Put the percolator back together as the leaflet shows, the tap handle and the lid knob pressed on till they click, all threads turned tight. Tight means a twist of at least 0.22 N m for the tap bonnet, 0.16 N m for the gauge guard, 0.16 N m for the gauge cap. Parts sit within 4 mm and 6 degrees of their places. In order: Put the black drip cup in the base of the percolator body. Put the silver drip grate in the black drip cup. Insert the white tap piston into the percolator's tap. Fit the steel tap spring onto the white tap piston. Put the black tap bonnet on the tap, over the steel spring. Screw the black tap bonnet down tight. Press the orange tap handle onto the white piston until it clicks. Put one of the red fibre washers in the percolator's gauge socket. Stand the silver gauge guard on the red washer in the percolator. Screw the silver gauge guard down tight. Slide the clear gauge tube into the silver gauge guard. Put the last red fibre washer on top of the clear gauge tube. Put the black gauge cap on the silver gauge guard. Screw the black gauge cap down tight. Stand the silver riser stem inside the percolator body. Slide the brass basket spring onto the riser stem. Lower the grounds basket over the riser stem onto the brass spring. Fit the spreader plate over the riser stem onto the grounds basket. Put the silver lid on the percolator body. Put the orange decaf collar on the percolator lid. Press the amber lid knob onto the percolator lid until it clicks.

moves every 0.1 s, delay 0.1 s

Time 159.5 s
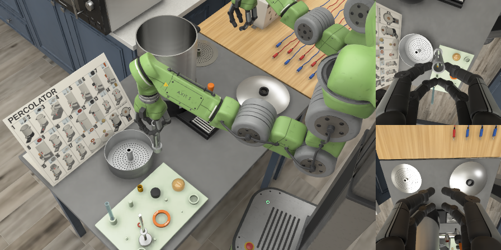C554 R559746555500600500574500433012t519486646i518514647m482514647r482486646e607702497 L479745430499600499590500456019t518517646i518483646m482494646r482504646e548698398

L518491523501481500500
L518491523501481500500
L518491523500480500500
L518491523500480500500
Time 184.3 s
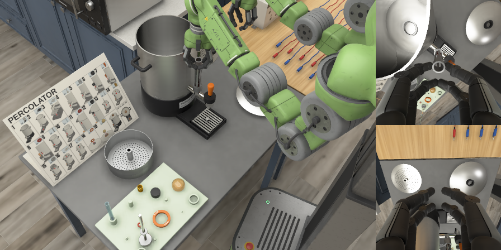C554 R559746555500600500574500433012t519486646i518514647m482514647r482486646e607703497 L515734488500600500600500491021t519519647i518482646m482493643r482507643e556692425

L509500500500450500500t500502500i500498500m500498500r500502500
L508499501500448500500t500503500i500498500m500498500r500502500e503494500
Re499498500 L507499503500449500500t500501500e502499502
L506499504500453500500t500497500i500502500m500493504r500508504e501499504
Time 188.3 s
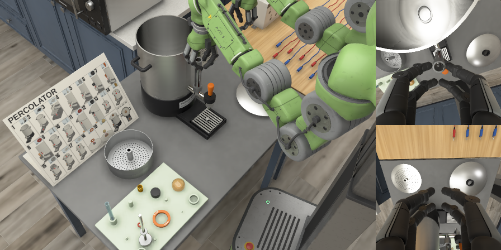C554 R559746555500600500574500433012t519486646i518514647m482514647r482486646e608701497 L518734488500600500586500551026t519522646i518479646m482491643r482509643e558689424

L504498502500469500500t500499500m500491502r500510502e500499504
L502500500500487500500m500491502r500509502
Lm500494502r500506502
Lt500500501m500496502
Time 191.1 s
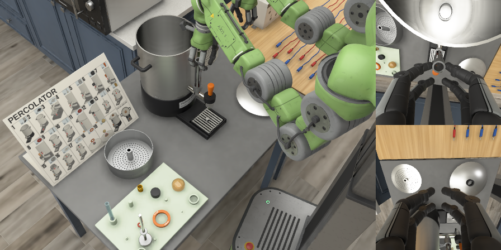C554 R559746555500600500574500433012t519486646i518514647m482514647r482486646e608701497 L519734489500600500556500583022t518519647i518482646m482486646r482514646e559689425

L496499494501539500500t500484494i500521491m500519491r500481491
L494499493500549500500t500486494i500519492m500511495r500489494
L493499495500552500500t500486495r500489496
L493499496500552500500t500487495i500517493m500509496r500491496
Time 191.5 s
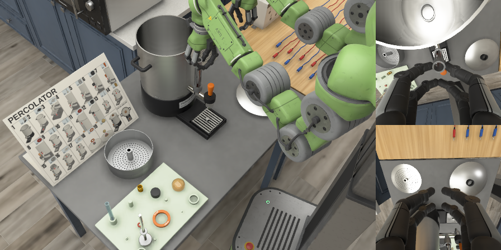C554 R559746555500600500574500433012t519486646i518514647m482514647r482486646e608701497 L517734488500600500591500543019t518518646i518483646m482494643r482506643e558691425

L493499497500548500500t500490497i500513496m500507498r500493498e495503502
L496499498500531501500t500497499i500505499m500502499r500498499e497500502
L500499498500509500500t500501500i500499500m500500499r500500499
L504499498501481500500m500499499r500501499
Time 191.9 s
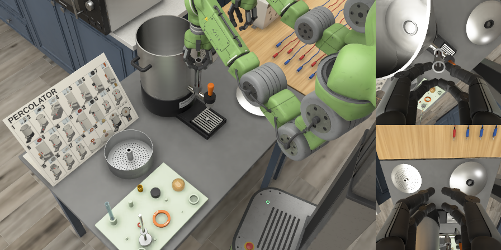C554 R559746555500600500574500433012t519486646i518514647m482514647r482486646e608701497 L515734488500600500599500489021t519519647i518482646m482494643r482506644e556692426

L507499499501461500500t500502500i500499500m500498500r500502500
L508499500500450500500t500502500i500498500m500498500r500502500
L508499501500448500500t500503500i500497500m500497500r500503500e503493501
L508499503500448500500e502498502
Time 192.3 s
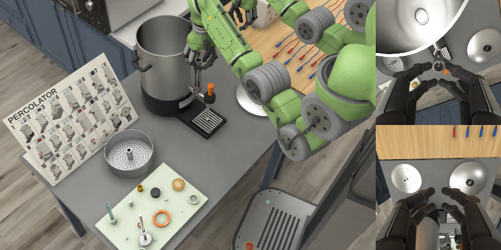C554 R559746555500600500574500433012t519486646i518514647m482514647r482486646e608701497 L517734488500600500591500542025t519521647i518480646m482491643r482508643e558689424

L507500503500452500500t500497500i500503500m500493504r500507504e502500503
L504499502500469500500t500495500i500505500e500499503
Lt500495500
Lt500497499i500504499m500503499r500496499
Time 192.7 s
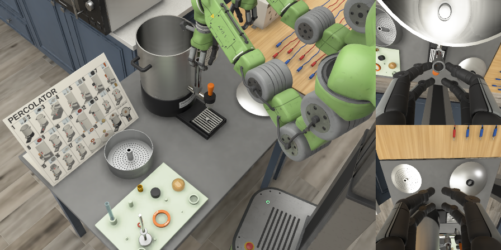C554 R559746555500600500574500433012t519486646i518514647m482514647r482486646e608701497 L519734490500600500555500583022t519519647i518481647m482485646r482515647e559688425

L500499497500504500500t500491496i500513494m500514494r500486494
L498500496500521500500t500486494i500521491m500520491r500479490
L496499494500539500500t500487495i500518493m500514494r500485493
L494499494500549500500t500486495i500518493m500511496
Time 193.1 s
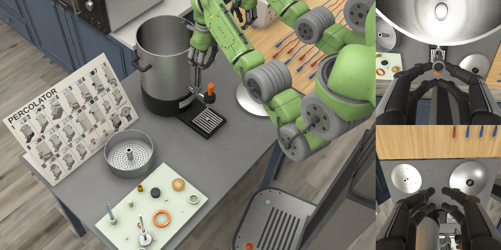C554 R559746555500600500574500433012t519486646i518514647m482514647r482486646e608701497 L519734489500600500570500572019t519518646i518483646m482494643r482505643e559689425

L493499495500552500500t500487495m500510496r500490496
L493499496501552500500m500509496r500491496
L493499497501548500500t500491497i500512496m500506497r500493497e495503502
L496499498500531500500t500497499i500504499m500502499r500498499e497499502
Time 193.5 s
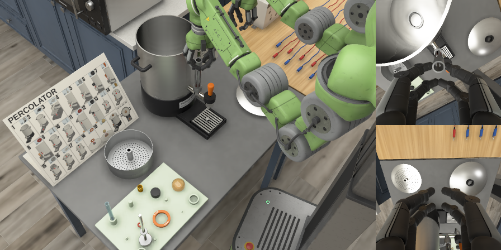C554 R559746555500600500574500433012t519486646i518514647m482514647r482486646e608701497 L516734487500600500600500507019t519518646i518483646m482494643r482506643e557692425

L499499498500509500500t500501500i500499500m500499500r500500499e499498502
L504499498500482500500t500501500m500499500r500501500
L507499499500461500500t500502500i500499500m500498500r500502500
L509499500500450500500t500502500i500498500m500498500r500502500e505494500
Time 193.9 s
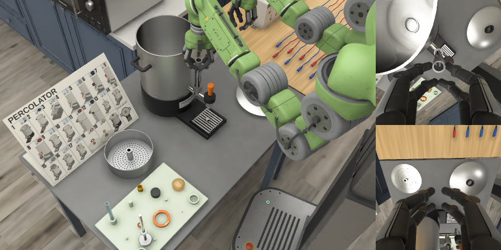C554 R559746555500600500574500433012t519486646i518514647m482514647r482486646e608701497 L516734487501600500600499507023t519520646i518481646m482492644r482507643e557691425

L508499501500448500500t500503500i500497500m500497500r500503500e504497501
Re499500501 L507500503500448500500t500502500e503496501
L506499504500452501500t499500500m500491502r500509502e502497502
L504500502500469500500t500499500i500500501m500490502r500510502
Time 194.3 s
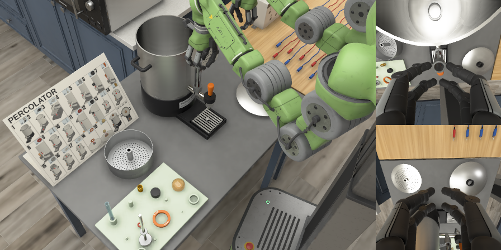C554 R559746555500600500574500433012t519486646i518514647m482514647r482486646e608701497 L519734489500600500570500572029t519523647i518478646m482489644r482510644e558689425

L502499499500488500500i500501500m500491502r500509502
Li500501500m500494501r500506501
Li500500499m500497501r500504501
Li500499500m500498501
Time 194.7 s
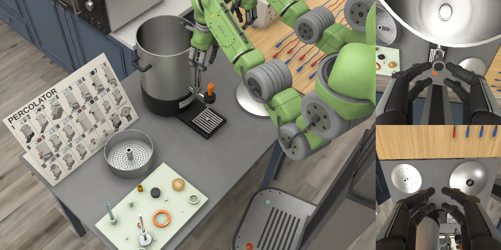C554 R559746555500600500574500433012t519486646i518514647m482514647r482486646e608701497 L519734489500600500555500583027t519522647i518479646m482479646r482520646e559688425

Li500499500
Lt500495500i500504500m500504500r500496500
L500500499m500505500
Lt500498500i500504500m500505500
Lt500498499m500502499
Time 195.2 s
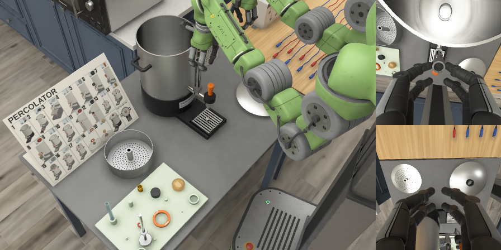C554 R559746555500600500574500433012t519486646i518514647m482514647r482486646e608701497 L519734490500600500556500583022t519519647i518481646m482482647r482519646e559689425

L499500497500511500500t500492497i500510496m500510496r500491497
L497500495500530500500t500485494i500519492m500518492r500482493
L495500494500545500500t500483493i500523490m500520491r500480491
L494499494501551500500m500513494
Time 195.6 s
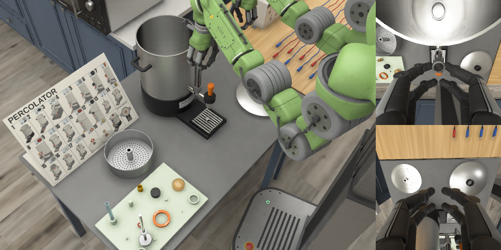C554 R559746555500600500574500433012t519486646i518514647m482514647r482486646e608701497 L518735489500600500576500566019t519518646i518482646m482494642r482507642e559689425

L493499495501552500500t500482493i500524490m500511495r500489495
L493499497500552500500
Re499501501 L494499498500541500500t500491497i500512496m500505498r500494498e495500503
L497499499500521500500t500501500i500501500m500500499r500500499
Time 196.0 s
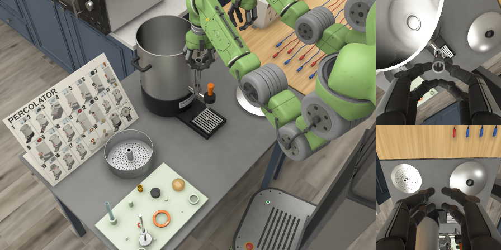C554 R559746555500600500574500433012t519486646i518514647m482514647r482486646e608701497 L515735488500600500600500499019t519517646i518482646m482495642r482506642e557693425

L501499498500495500500t500501500i500499500m500499500r500501500
L506500499500470500500t500501500i500498500m500499500r500502500
L508499499500454500500t500501499i500498499m500498500r500502500
L508499501500448500500t500502500i500498500m500497500r500502500e504496500
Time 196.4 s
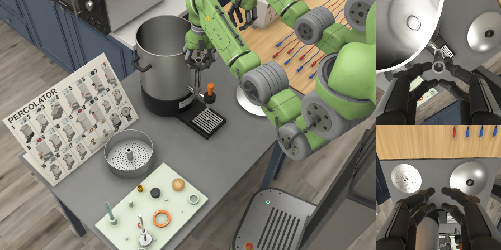C554 R559746555500600500574500433012t519486646i518514647m482514647r482486646e608701497 L516735488501600500599499515023t519520647i518480646m482493642r482509642e557691425

L508499502500448501500t500502500i500498500m500498500e503499501
Re499501501 L507500503500449500500i500499500m500498500r500502500e503497502
L505499503500460500500t499495500i500503501m500492505r500506504e501498502
L503500501500479500500t499495500m500493505
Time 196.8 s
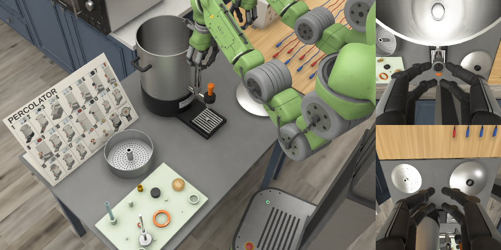C554 R559746555500600500574500433012t519486646i518514647m482514647r482486646e607702497 L519735489500600500564500577027t519522647i518479646m482491642r482511642e559689425

Li500504500
Lt500497499i500504499m500502500r500499500
L499499496500511500500t500491496i500514494m500512495r500488495
L497499494500530500500t500485493i500522490m500520490r500481491
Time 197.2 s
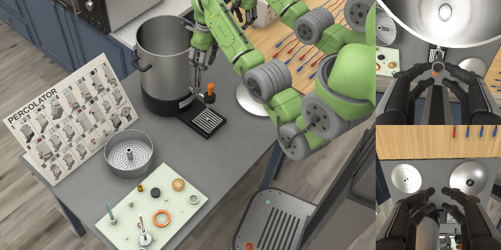C554 R559746555500600500574500433012t519486646i518514647m482514647r482486646e607702497 L519735490500600500556500583021t518518647i518481647m482486646r482514646e559689425

L495499493500546500500t500486494i500520491m500516492r500484493
L494499494501552500500t500485494i500520492m500510496r500490496
L493499495501552500500
L493499496500551500500e494504504
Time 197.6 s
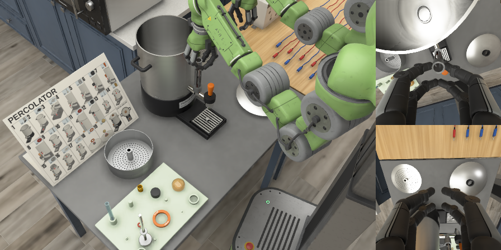C554 R559746555500600500574500433012t519486646i518514647m482514647r482486646e607702497 L517735488500600500594500534019t518517646i518482646m482494642r482506642e558692425

L494498498500541500500t500493498i500510497m500505498r500495498e495500504
L497499499500521500500t499500500i500501500m500500499r500500499e497499503
L501499498500495500500t500501500i500499500m500499500r500501500
L505499498500470500500t500501500i500498500m500498500r500501500
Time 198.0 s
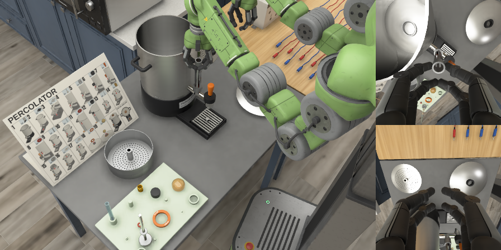C554 R559746555500600500574500433012t519486646i518514647m482514647r482486646e607702497 L515735488501600500599499490021t518519647i518481646m482493643r482507643e556693426

L508499499500454501500t500501500i500498500m500498500r500502500
L508499501500449501500t500502500i500497500m500497500r500503500e505493498
L508499502500448500500t500502499i500498500e503497501
Re499501501 L507500503501448500500i500501500e502496502
